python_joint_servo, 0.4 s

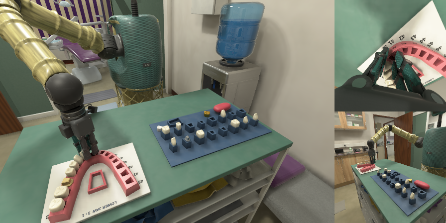R joints 135 45 25 96 -60 -61 86, 761 -428 66, 0 -1 -100, 87 49 -1, 21. Torso joints 603. Base. Camera 1250 -351 478, -76 36 -54, 44 90 -2
arm.servo_j([2.353, 0.792, 0.437, 1.684, -1.048, -1.072, 1.502])
arm.gripper.move(0.021)
torso.move(0.603)
base.move(0.000, 0.000, 0.000)

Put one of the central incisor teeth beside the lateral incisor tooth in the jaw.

arm.servo_j([2.363, 0.802, 0.452, 1.683, -1.049, -1.095, 1.502])
arm.gripper.move(0.032)
